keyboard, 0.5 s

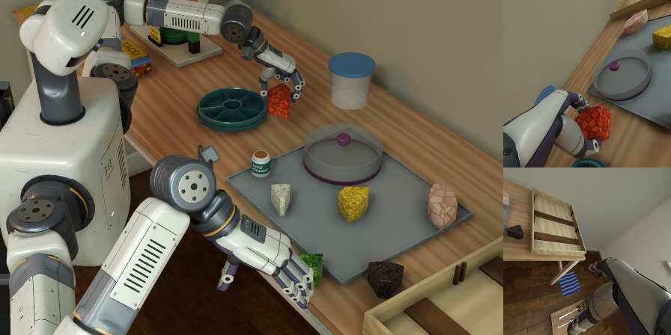R 11 822 825, 0 100 0, 100 0 -10, 96, tips 15 -12 123, 21 106 124, 4 106 125, -13 107 122, -28 104 102. L 64 1032 1703, 0 100 0, -100 0 -6, 51, tips 15 -12 124, 24 -78 125, 6 -79 125, -10 -42 56, -22 -41 51. Base. Camera 1156, 0 59 81, 100 1 0

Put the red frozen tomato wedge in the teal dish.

L> a53 f9 w92 q7 x14
